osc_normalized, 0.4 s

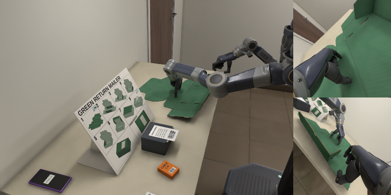R 427 -154 107, 21 16 -97, 85 46 26, 32, tips 16 15 108, 16 79 109, 6 44 74, -10 40 66, -21 39 60. L 629 23 16, 0 -1 -100, -10 100 -1, 53, tips 17 1 125, 15 -91 125, 6 -44 73, -10 -41 65, -22 -40 59. Base. Camera 202 1236 742, 40 -76 -51, -89 -46 -2

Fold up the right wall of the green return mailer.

[0.014, -0.291, -0.199, 0.064, -0.164, 0.333, 0.30, -0.007, -0.005, 0.006, 0.000, 0.006, 0.006, 0.000, 0.000, 0.000, 0.000, 0.000, 0.000, 0.000, 0.000, 0.000, 0.000, 0.000, 0.000, 0.000, 0.000, 0.000, -0.10, 0.000, 0.000, 0.000, 0.000, 0.000, 0.000, 0.000, 0.000, 0.000, 0.000, 0.000, 0.000, 0.000, 0.000, 0.000, 0.000, 0.000, 0.000]
